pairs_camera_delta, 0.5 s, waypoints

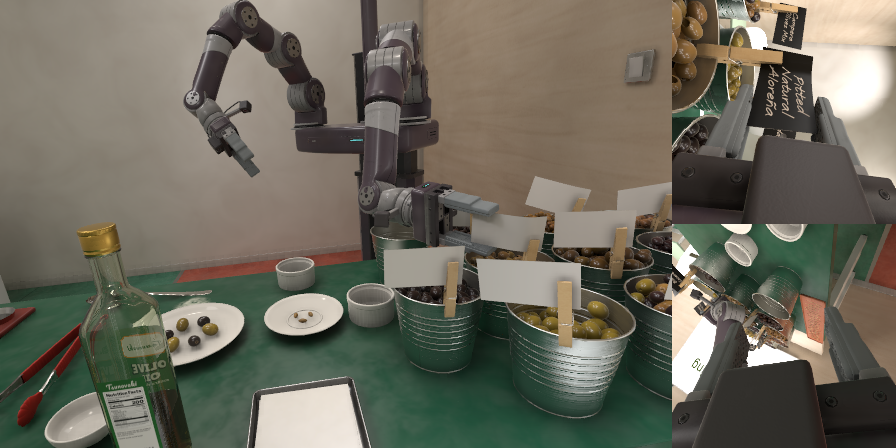R -215 -151 916, 64 73 -22, -3 31 95, 72. L 224 7 547, 63 26 -73, -15 -89 -44, 56. Camera 376, -7 -95 -29

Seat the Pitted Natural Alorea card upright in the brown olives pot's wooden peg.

R: position x=+0 y=+0 z=+0 | L: position x=+0 y=+9 z=+4 grip=-1
